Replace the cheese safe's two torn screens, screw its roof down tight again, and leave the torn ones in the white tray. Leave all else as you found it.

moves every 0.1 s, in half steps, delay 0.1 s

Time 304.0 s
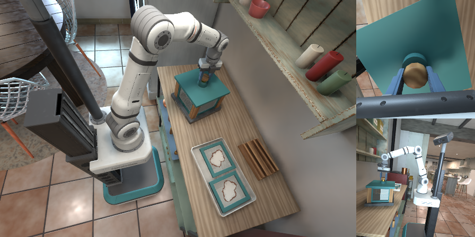C559 R556662411501600500599499515042e490568357

R500508500500588500500
R500510500500576500500
R500510500500564500500
R500510500500548500500
R500510500500526500500
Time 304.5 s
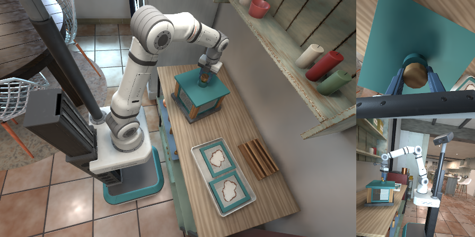C559 R556662411501600501584500446042e490568357

hold
hold
R500504500500502500511
R500500500500496500500
R500500500500470500500
R499498498500442500500
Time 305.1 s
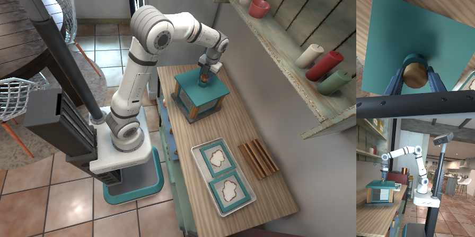C559 R556662411501600501581500441050e490568356

R499498498500418500500
R500500500500402500500
R500500500500396500500
R500500500502396499500
R500500500502396499500
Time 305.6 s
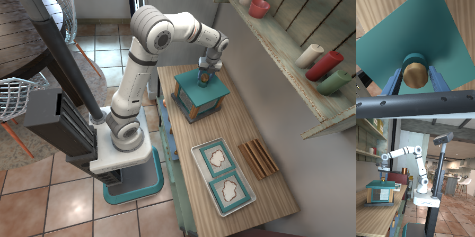C559 R556662411501600501599499513053e490568356

R500500500500396500500
R500500500500394500500
R500500500500396500500
R499498498500408500500
R500500500500426500500
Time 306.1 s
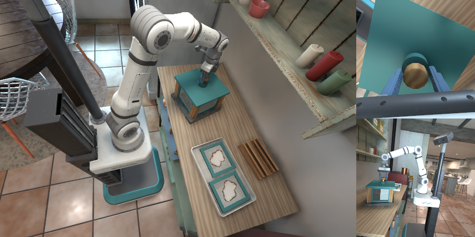C559 R556662411501600501546498589053e490568356

R500500500500456500500
R500500500
hold
hold
R500500500499498498460
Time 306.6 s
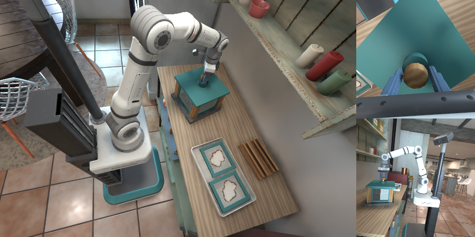C559 R556662411501600501512499599053e490568356

R500500500499498498460
R500500500500498500460
R500500500500502500490
R500502500500508500490
R500504500500518500490
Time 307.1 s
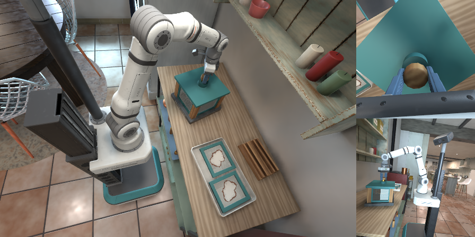C559 R556662411502600500512499599043e490568356

R500508500500526500490
R500510500500532500500
R500510500500534500500
R500510500500536500500
R500510500500534500500
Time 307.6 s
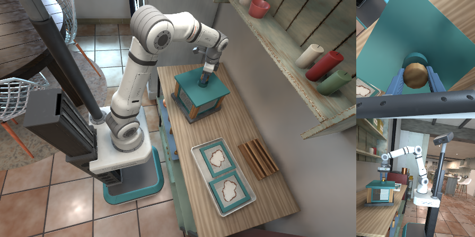C559 R556662411502600500531499595042e490568357

R500510500500530500500
R500510500500524500500
hold
hold
R500508500500506500528
R500506500
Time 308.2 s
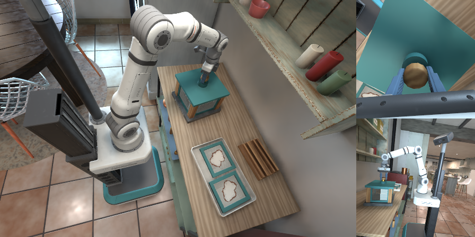C559 R556662411502600500545499589042e490568357

R500504500
R500498500
R500474500
R496452498
R485438495
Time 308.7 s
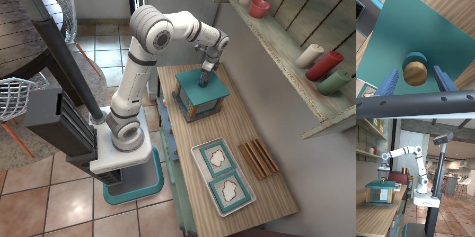C559 R556659411502600500547499588070e489568356

R470434491
R442438485
R421446478
R411456474
R417466475
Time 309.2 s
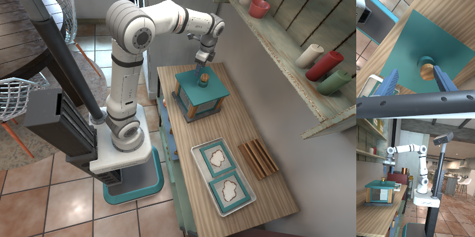C559 R543643407502600501547498588070e477563348

R435476481
R455484486
R478492495
hold
R500502500
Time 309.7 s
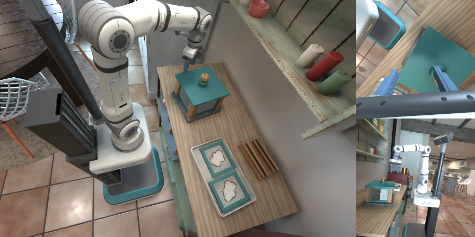C559 R530638403502600501547499588070e466561338

hold
hold
hold
hold
hold
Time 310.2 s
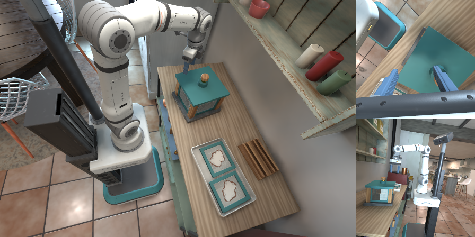C559 R530639403502600500547499588070e466561338

hold
hold
hold
hold
hold
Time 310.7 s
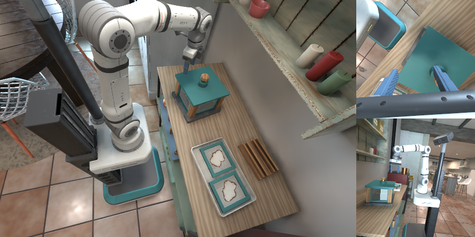C559 R530639403502600500547499588070e466561338

done
